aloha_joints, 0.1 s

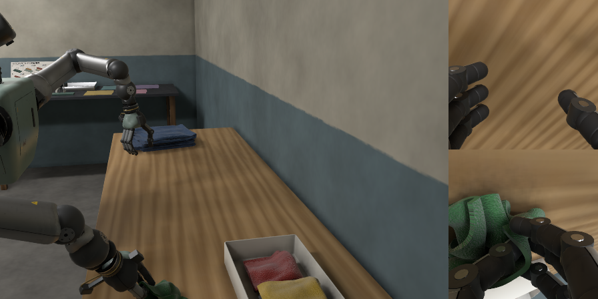R joints 104 98 -124 112 -40 15 1, 450 -407 62, 41 49 -77, -32 87 38, 0, tips 0 -7 146, 23 -3 144, 0 11 148, -23 -5 143. L joints 133 65 -125 127 -78 7 1, 457 330 201, 19 1 -98, 83 53 16, 67, tips 0 43 145, 23 -41 147, 0 -41 147, -23 -41 147. Torso joints 705. Base. Camera 482 -1301 674, 18 94 -29, 98 -19 0
[2.317, 1.127, -2.176, 2.215, -1.366, 0.125, 0.021, 0.53, 0.000, 0.043, 0.145, 0.023, -0.041, 0.147, 0.000, -0.041, 0.147, -0.023, -0.041, 0.147, 1.807, 1.707, -2.156, 1.953, -0.701, 0.255, 0.025, 0.00, 0.000, -0.007, 0.146, 0.023, -0.003, 0.144, 0.000, 0.011, 0.148, -0.023, -0.005, 0.143, 0.705, 0.000, 0.000, 0.000]

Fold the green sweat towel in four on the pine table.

[2.319, 1.126, -2.172, 2.216, -1.368, 0.120, -0.035, 0.38, 0.000, 0.035, 0.145, 0.023, -0.029, 0.147, 0.000, -0.029, 0.147, -0.023, -0.030, 0.147, 1.820, 1.705, -2.102, 1.985, -0.780, 0.224, 0.001, 0.00, 0.000, 0.009, 0.136, 0.023, -0.003, 0.143, 0.000, -0.005, 0.142, -0.023, -0.006, 0.143, 0.706, 0.000, 0.000, 0.000]
